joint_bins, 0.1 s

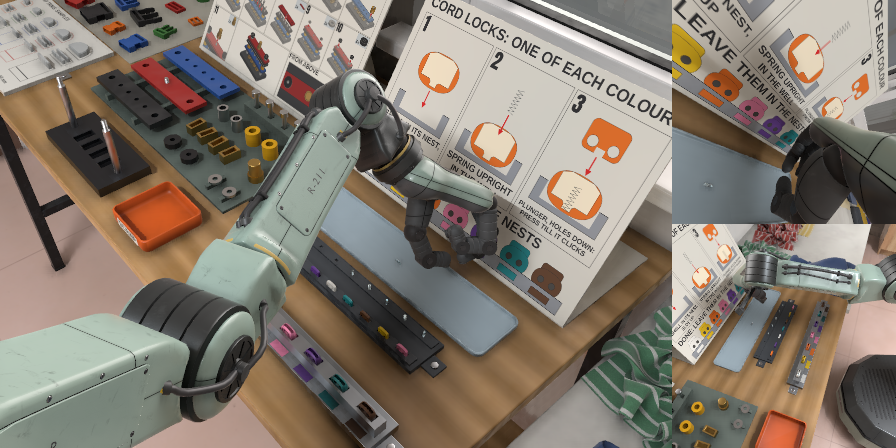R joints -5 45 56 -43 -92 37, 757 -87 52, -32 -30 -90, 69 -72 0, 0, tips 22 43 128, 24 71 131, 8 53 89, -14 49 79. Torso joints 585. Base. Camera 162 -255 713, 62 36 -70, 49 -87 -1

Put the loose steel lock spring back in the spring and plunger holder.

130 119 145 140 134 124 1 128 128 128 128 128 128 128 128 128 128 128 128 128 128 128 128
